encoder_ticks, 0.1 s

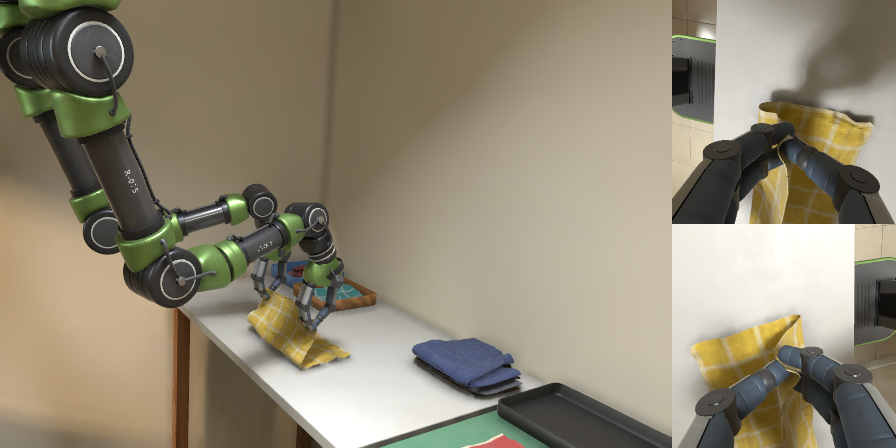R joints -14 16 90 -9 -78 -163, 579 -107 897, -18 0 -98, -98 6 18, 0, tips 0 -3 146, 12 4 146, -12 5 148. L joints -13 16 91 -9 -78 -164, 579 121 896, -17 0 -98, 98 7 -17, 0, tips 0 5 145, 12 0 146, -12 -2 147. Torso joints 678. Base. Camera -96 -1167 1376, 55 81 -20, 83 -55 6
1887,2232,3074,1942,1164,195,0,0,-3,146,12,4,146,-12,5,148,1903,2227,3079,1943,1165,187,0,0,5,145,12,0,146,-12,-2,147,678,0,0,2048

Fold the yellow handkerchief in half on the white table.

1897,2284,2983,1957,1164,188,0,0,22,131,12,-14,137,-12,-17,137,1912,2282,2984,1955,1165,181,0,0,-20,129,12,20,135,-12,20,135,678,0,0,2048
